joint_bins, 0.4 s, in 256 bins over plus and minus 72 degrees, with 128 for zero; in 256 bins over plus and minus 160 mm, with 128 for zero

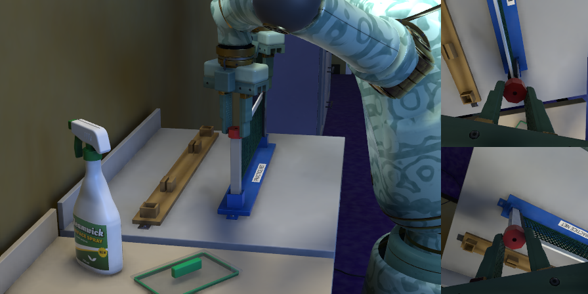R joints 134 44 -99 132 -104 102 -163, 420 -151 165, 0 0 -100, -62 78 0, 29. L joints 154 54 -122 135 137 -91 164, 421 218 162, 0 0 -100, -91 42 0, 29. Torso joints 121. Base. Camera 211 1468 538, 18 -93 -31, -98 -19 0

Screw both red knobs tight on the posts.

123 128 134 128 124 133 199 60 116 132 142 128 129 117 64 60 128 128 128 128
